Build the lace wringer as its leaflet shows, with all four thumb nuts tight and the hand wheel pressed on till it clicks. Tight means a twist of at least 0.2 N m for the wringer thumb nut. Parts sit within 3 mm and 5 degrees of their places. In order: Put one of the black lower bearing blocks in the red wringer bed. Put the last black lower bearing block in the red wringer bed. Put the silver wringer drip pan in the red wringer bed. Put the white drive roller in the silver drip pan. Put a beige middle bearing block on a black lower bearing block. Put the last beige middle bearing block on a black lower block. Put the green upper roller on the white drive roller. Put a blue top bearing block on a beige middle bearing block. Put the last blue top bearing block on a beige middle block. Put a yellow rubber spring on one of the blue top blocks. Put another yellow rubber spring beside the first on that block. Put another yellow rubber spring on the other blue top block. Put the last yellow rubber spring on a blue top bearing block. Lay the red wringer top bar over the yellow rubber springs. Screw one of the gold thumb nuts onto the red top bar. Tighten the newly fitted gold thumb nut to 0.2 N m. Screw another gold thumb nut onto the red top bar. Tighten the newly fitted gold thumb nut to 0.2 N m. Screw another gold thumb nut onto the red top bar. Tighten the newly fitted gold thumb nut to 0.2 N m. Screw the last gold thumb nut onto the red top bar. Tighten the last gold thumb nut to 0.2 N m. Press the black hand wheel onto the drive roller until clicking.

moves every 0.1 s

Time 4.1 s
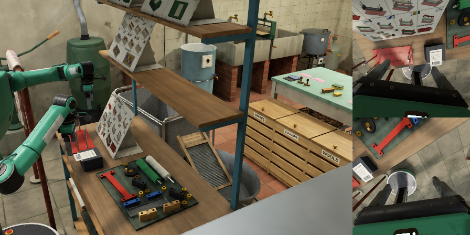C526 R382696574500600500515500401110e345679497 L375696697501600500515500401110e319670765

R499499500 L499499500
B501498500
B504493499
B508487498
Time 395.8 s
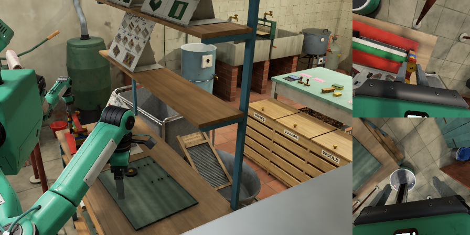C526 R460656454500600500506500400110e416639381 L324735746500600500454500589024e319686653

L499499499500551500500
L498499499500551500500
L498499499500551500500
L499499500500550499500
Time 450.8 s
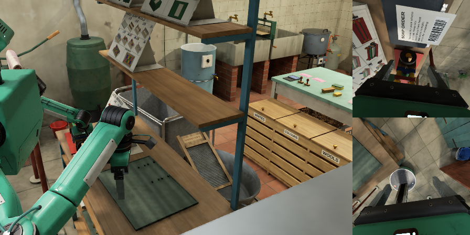C526 R460656454500600500506500400110e416639381 L366738667479586546410500457089e290662654

L502465470485500493500e474516470
L502467471485500493500e479520470
L502472475488500494500e488514479
L502480482491499496500
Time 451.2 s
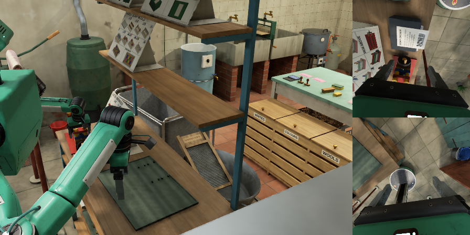C526 R459655454500600500506500400110e416639381 L367725657487595529410500457089e281668642

L501489490495499498500
L499496496498500499500
hold
L499499500
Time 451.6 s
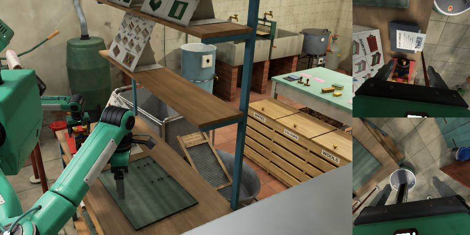C526 R460656454500600500506500400110e416639381 L367723654489596524410500457089e280669641

L499499500
hold
hold
hold
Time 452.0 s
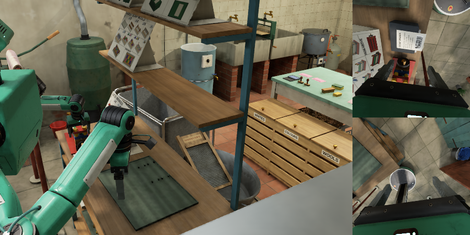C526 R460656454500600500506500400110e416639381 L367722654488596524410500457089e280669641

hold
hold
hold
hold
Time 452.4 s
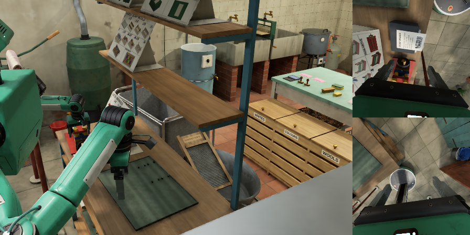C526 R460656454500600500506500400110e416639381 L367722654488596524410500457089e280669641

done
